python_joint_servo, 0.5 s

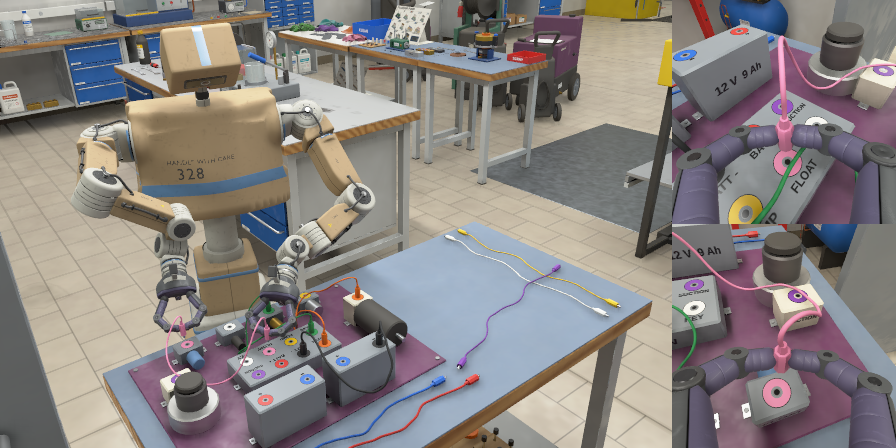R joints 91 5 -124 106 -80 -68 -64, 501 -146 88, 87 -1 -50, -1 -100 0, 7, tips 0 -14 130, 0 10 130. L joints 47 20 -68 85 -3 -34 145, 587 34 89, 78 -46 -41, -51 -86 -1, 6, tips 0 12 129, 0 -10 130. Torso joints 494. Base. Camera 1706 -95 906, -87 23 -44, 28 96 -4
right.servo_j([1.581, 0.082, -2.164, 1.854, -1.397, -1.186, -1.113])
right.gripper.move(0.007)
right.move_thumb(0.000, -0.014, 0.130)
right.move_index(0.000, 0.010, 0.130)
left.servo_j([0.823, 0.353, -1.187, 1.480, -0.045, -0.600, 2.534])
left.gripper.move(0.006)
left.move_thumb(0.000, 0.012, 0.129)
left.move_index(0.000, -0.010, 0.130)
torso.move(0.494)
base.move(0.000, 0.000, 0.000)

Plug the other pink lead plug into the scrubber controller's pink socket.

right.servo_j([1.492, 0.037, -2.193, 1.788, -1.429, -1.239, -1.074])
right.gripper.move(0.000)
right.move_thumb(0.000, -0.003, 0.125)
right.move_index(0.000, -0.008, 0.116)
left.servo_j([0.788, 0.324, -1.208, 1.394, 0.016, -0.528, 2.489])
left.gripper.move(0.000)
left.move_thumb(0.000, -0.010, 0.112)
left.move_index(0.000, 0.024, 0.099)
base.move(0.000, 0.000, -0.001)
